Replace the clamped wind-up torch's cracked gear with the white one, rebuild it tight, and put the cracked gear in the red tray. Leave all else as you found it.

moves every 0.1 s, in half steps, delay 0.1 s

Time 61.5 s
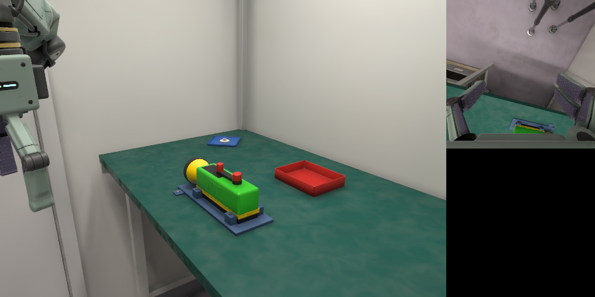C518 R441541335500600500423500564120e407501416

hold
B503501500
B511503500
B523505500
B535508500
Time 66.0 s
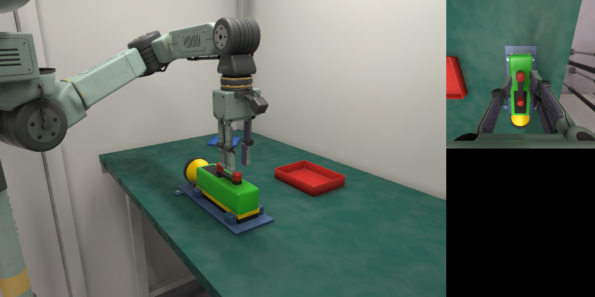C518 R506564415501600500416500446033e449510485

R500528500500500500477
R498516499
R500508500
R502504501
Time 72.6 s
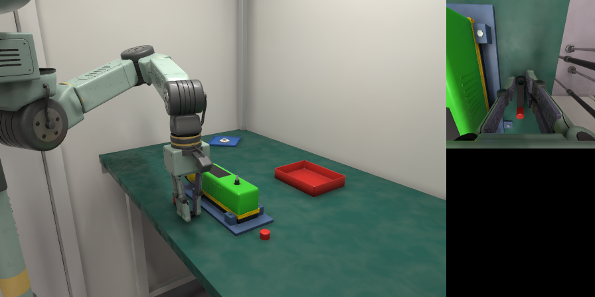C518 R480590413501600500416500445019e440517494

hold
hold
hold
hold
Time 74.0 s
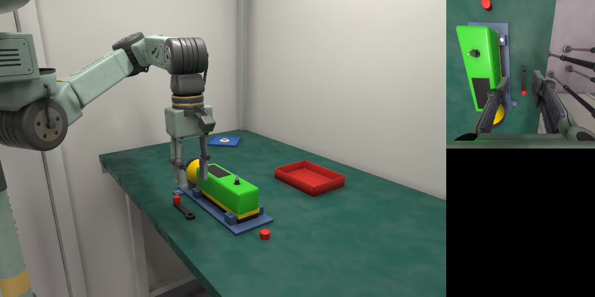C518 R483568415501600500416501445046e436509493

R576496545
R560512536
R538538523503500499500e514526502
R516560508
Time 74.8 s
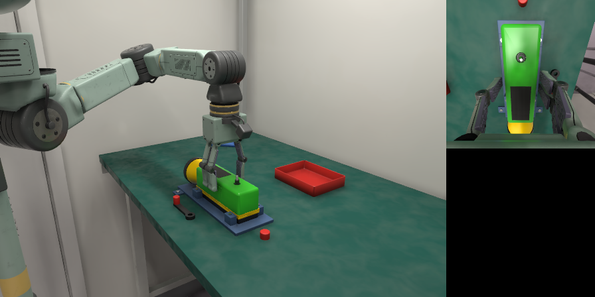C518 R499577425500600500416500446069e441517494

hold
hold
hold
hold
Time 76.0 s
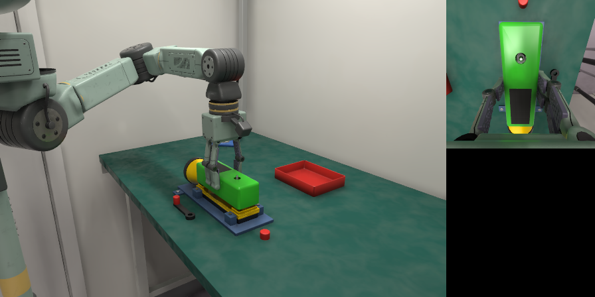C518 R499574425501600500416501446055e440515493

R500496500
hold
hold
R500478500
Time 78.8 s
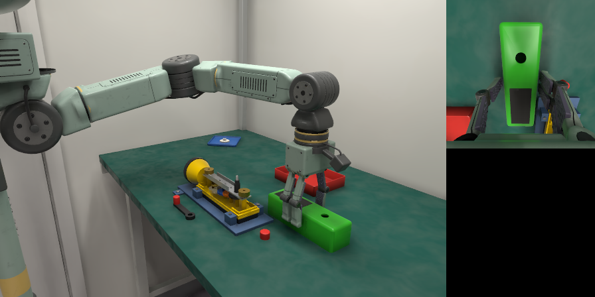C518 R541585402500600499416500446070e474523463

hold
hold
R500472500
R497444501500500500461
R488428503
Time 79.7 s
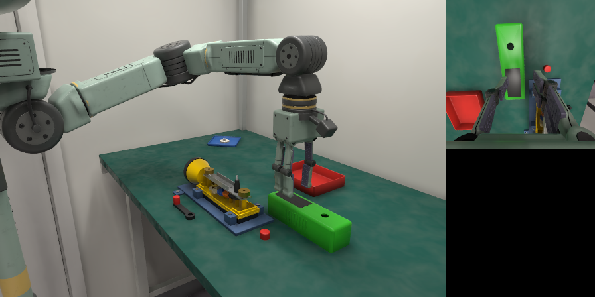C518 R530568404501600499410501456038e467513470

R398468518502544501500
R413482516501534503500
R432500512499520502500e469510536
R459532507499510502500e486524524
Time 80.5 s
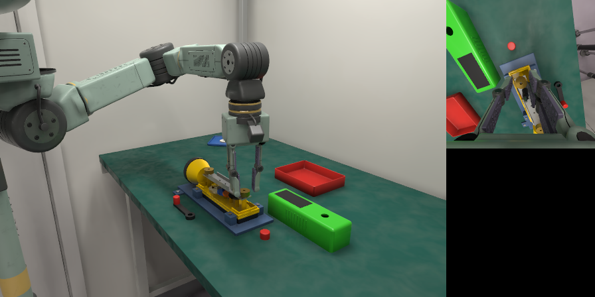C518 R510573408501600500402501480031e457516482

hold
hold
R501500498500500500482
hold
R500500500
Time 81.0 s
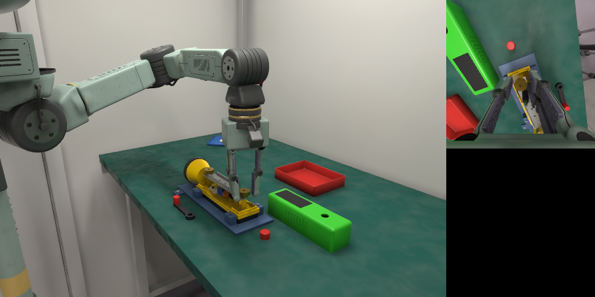C518 R510575408501600500402501480030e457517482

hold
hold
hold
hold
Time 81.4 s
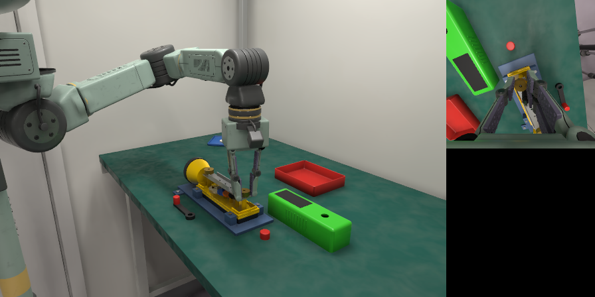C518 R509575407501600500402501480022e457517482

hold
R502500501500492500500
R504500502500456500500
R505500503500414500500
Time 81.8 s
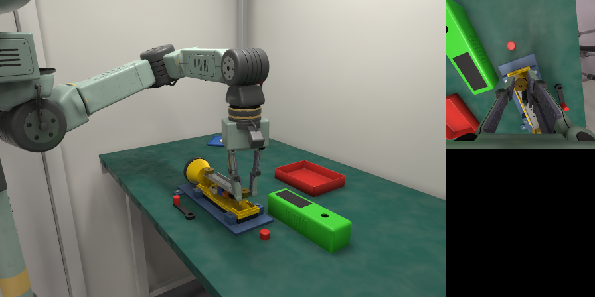C518 R510575407501600500403501475022e457517482

R505500504499392502500
R505500504499388502500
R504500506500390500500e498496499
R502500505500406500510
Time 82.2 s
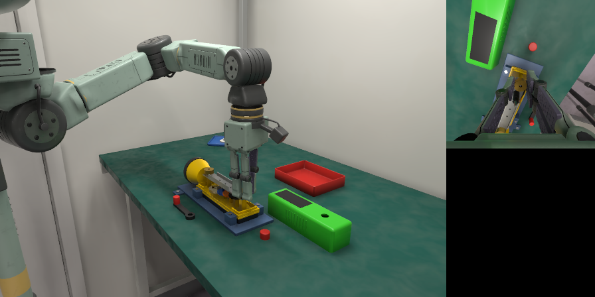C518 R511575408501600500447500415022e456511481

R499500502500480500505e502514505
R499500497500562500500
R496500494500608500500
R498500495500608500500
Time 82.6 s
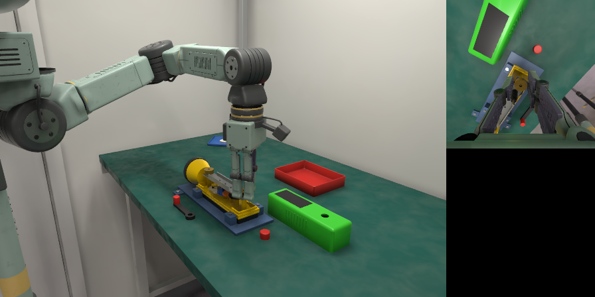C518 R511575408500600500445500417027e456514481

R506500492500570500500
R513500486
R507500486
R492500494501500498500
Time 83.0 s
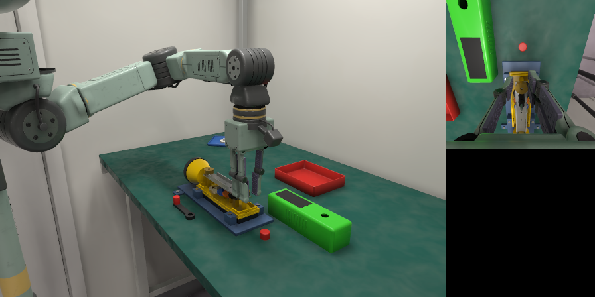C518 R512575406500600499416499446027e459518481

R474500521
R468500544
R480500541
R500500518
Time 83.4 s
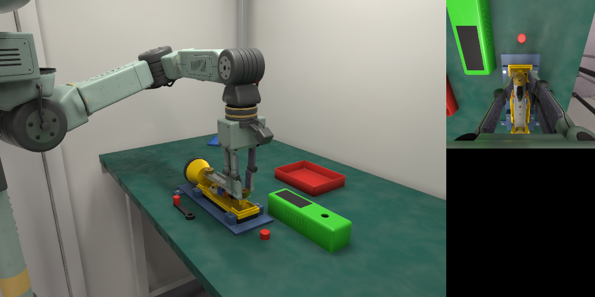C518 R507575412501600500415501447027e453518485

R525500481
R532500456
R524500460
R500500482
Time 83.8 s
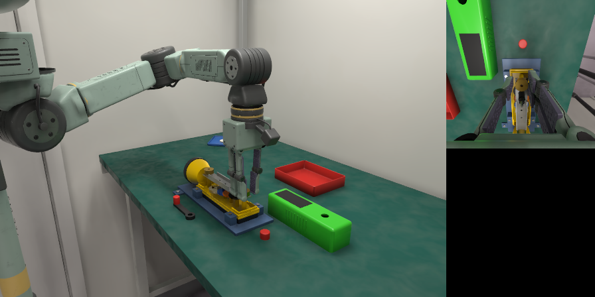C518 R511575407500600500415500447027e458518482

R476500517
R466500543
R480500541
R502500519
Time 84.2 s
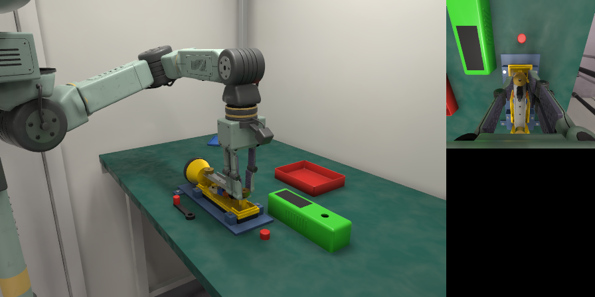C518 R507575411501600500416501446027e455517484

R527500482
R532500456
R522500459
R499500479
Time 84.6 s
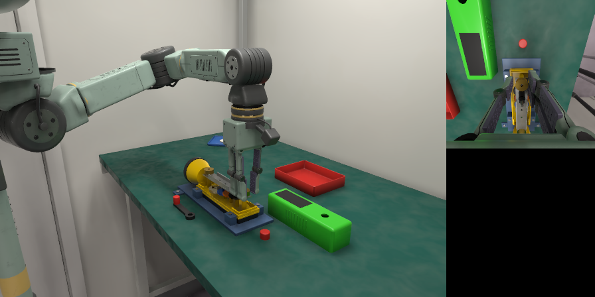C518 R511575407500600499415500447027e457518482

R476500517e479504521
R468500544e462512537
R480500541e467508531
R502500519
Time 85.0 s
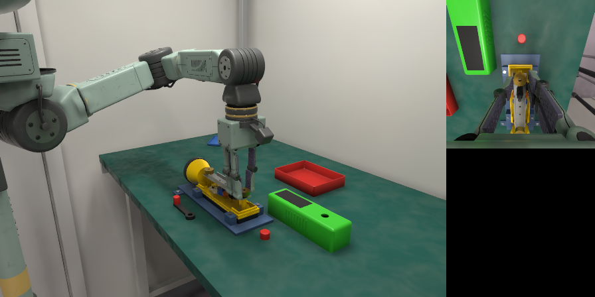C518 R507575411501600500416501446027e455518484

R524500483
R532502456
R523500458
R498500481
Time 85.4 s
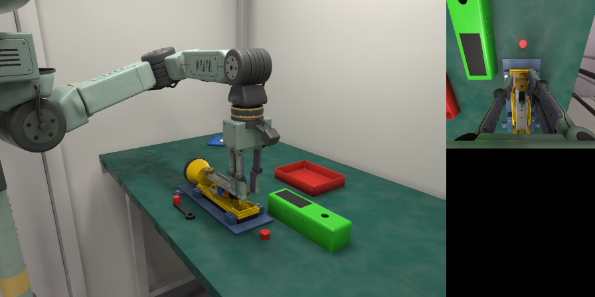C518 R511575407500600500415500447027e458518482

R475500519
R468500544
R480500541
R499500520
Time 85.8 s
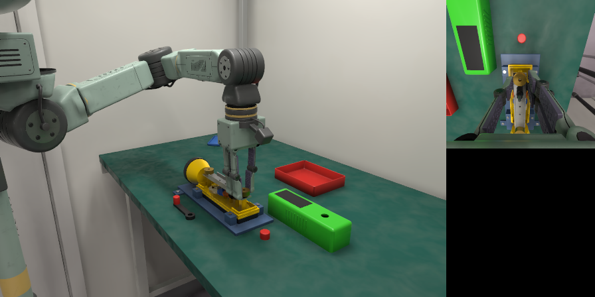C518 R507575411501600500416501446027e455518484

R517500488
R518500467
R516500472
R506500487
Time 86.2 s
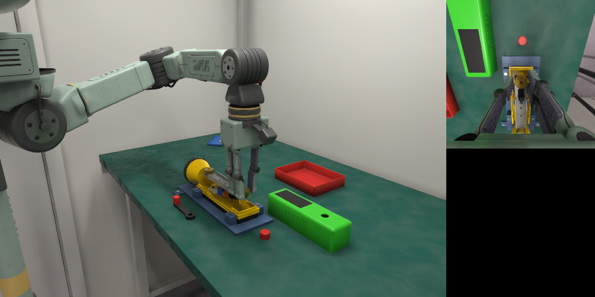C518 R510575408500600500416500446027e456518483

hold
hold
R510500494
R514500489
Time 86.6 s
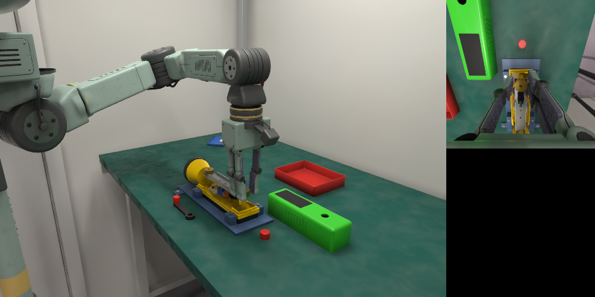C518 R510575408501600500416500446027e458518482

R506500487
R492500494
R475500519
R468500544
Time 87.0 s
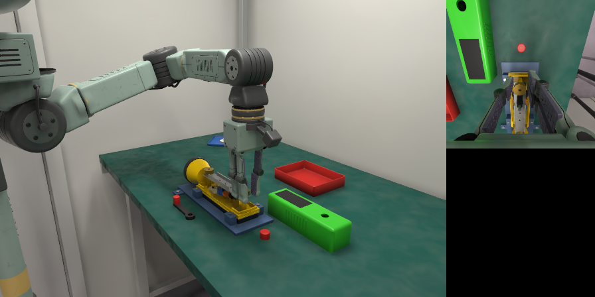C518 R510575406501600500415500447027e459518480

R478500541
R499500520
R525500481
R534502457
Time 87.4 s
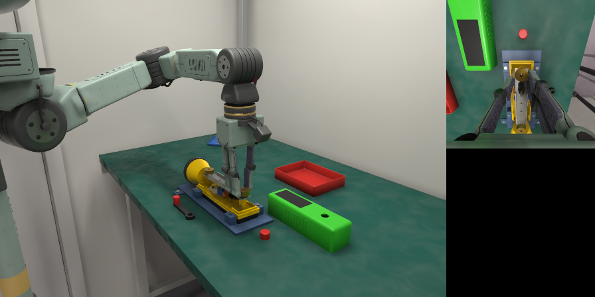C518 R508575411500600499415500447028e455518484

R522502459
R498500481
R476500517
R468500544
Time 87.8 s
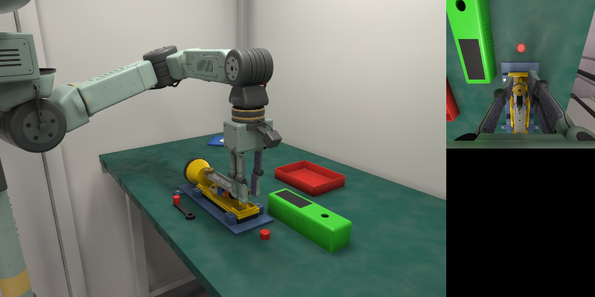C518 R510575406500600500415500447027e459517480

R479500543
R502500519
R525500481
R534502457
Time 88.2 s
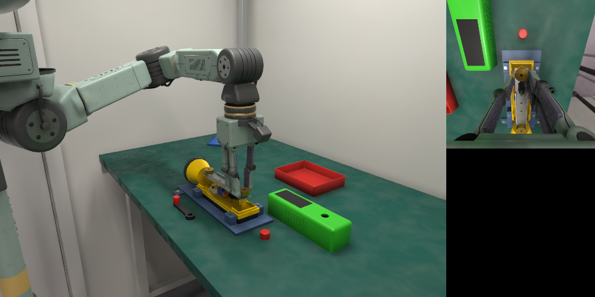C518 R508575412500600499415500447028e453518485

R523500458
R500500482
R475500519e482508520
R468500544e461512539
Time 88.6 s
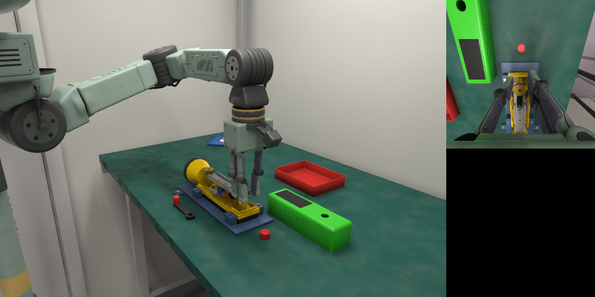C518 R510575406501600500416500446027e459517480

R478500541e467506531
R500500518
R524500483
R534502457
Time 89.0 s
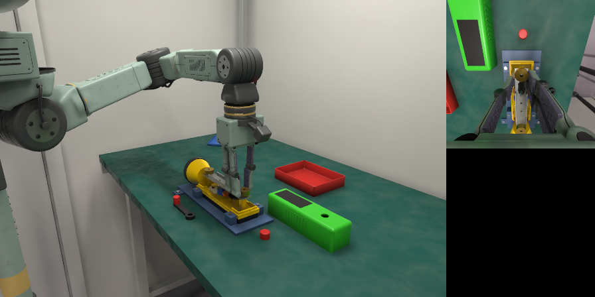C518 R508575411500600499415500447028e455519484

R523500458
R499500479
R475500519
R468500544
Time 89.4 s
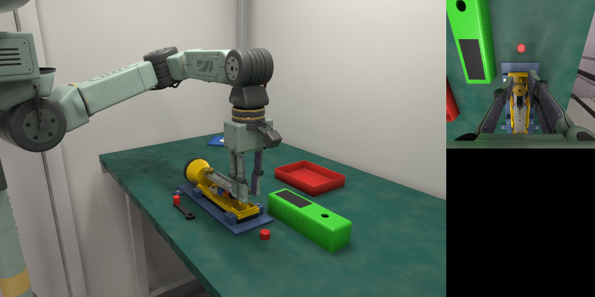C518 R510575407501600500416501446028e458518482

R480500541
R500500518
R517500488
R518500467
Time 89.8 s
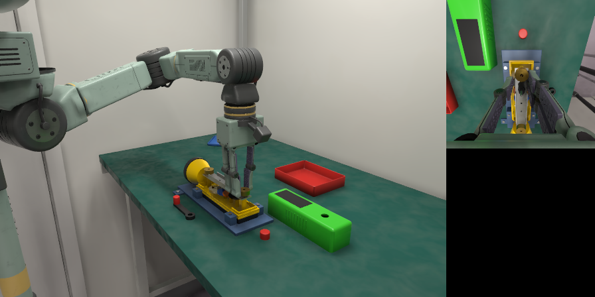C518 R508575412501600499416500446027e453518486

R514500471500498500500
R506502487500496500486
R500500500500492500500
R500500500500490500500
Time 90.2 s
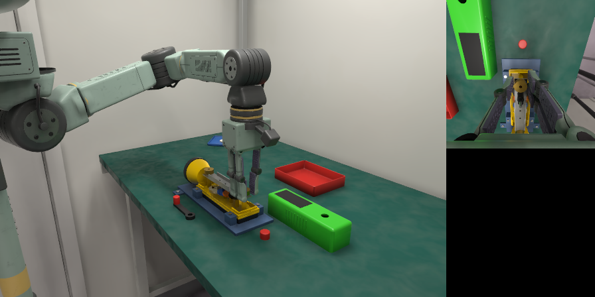C518 R510575408500600500417500444023e458518482

R500498500500492500500
R500494500
R500494500500498500500
hold
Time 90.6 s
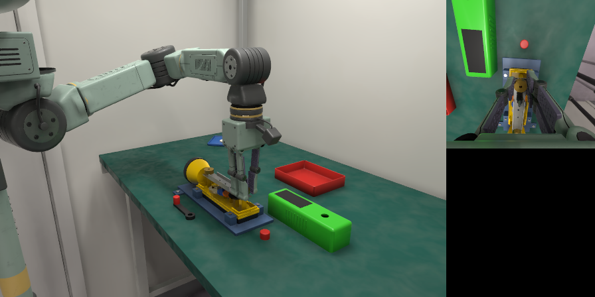C518 R510574408500600500419500441022e457517482

hold
R500474500
R501446503
R505432509
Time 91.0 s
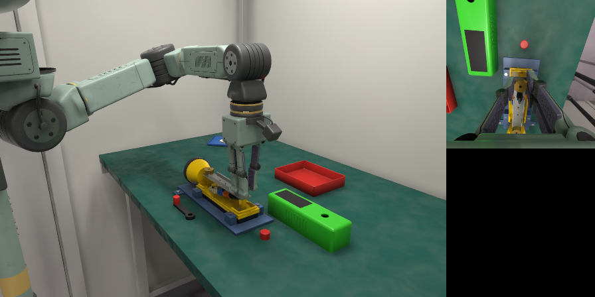C518 R510571408500600500420500440022e457516481

R513442519
R527482542500504500500
R539524561500506500500
R545558573500508500500
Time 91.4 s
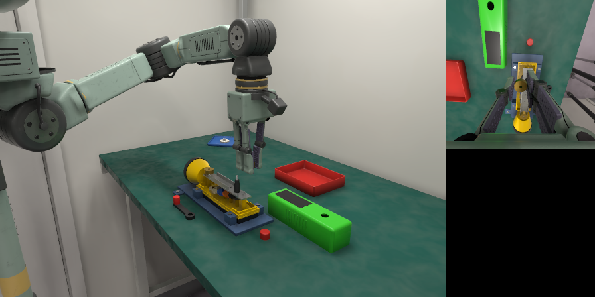C518 R514563414500600500419500442022e455512482

R544576570500508500500
R537590558501506498500
R527596542501504498500
R516580523
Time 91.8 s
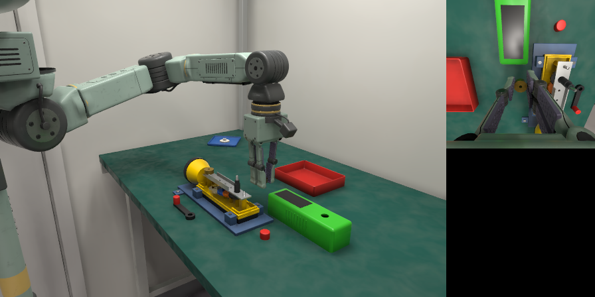C518 R522579427500600499416500446022e454521486

R506558510
R501532503
R500516500500500500514
R500508500
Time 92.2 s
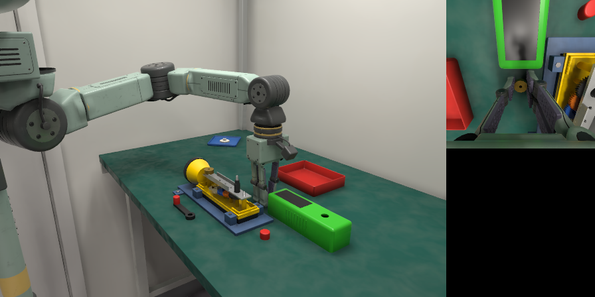C518 R524590429500600500416500446022e454528487

hold
hold
hold
hold
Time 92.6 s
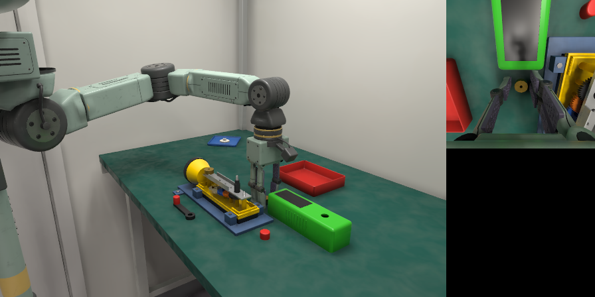C518 R524591429500600499416500446036e454528487

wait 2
R497470501
R492442503500500500495e493478501
R470424508500502500500
R446422516500508500500
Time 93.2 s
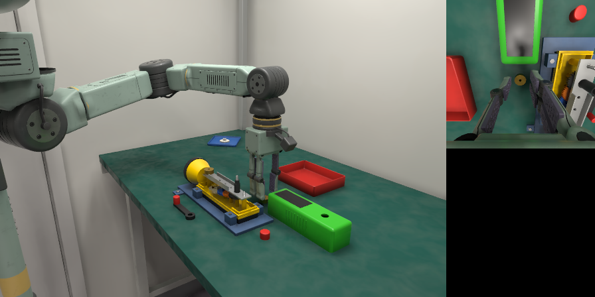C518 R522583430501600499416500446035e453526488

R423428523502516501500
R410440526502522501500
R406450526499526502500
R407454526499526502500
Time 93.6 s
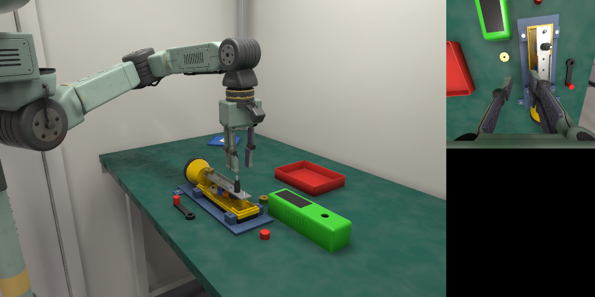C518 R506569434501600500410501457031e441519494

R418466523499518502500
R436488518501510503500
R462524510
R485554504499502502500
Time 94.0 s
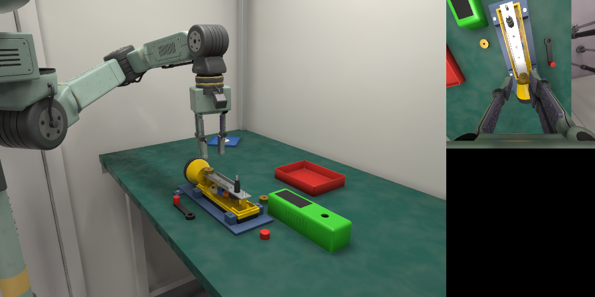C518 R491563439501600500405501468031e427518500

R497558501
R500542500
R500518500
hold
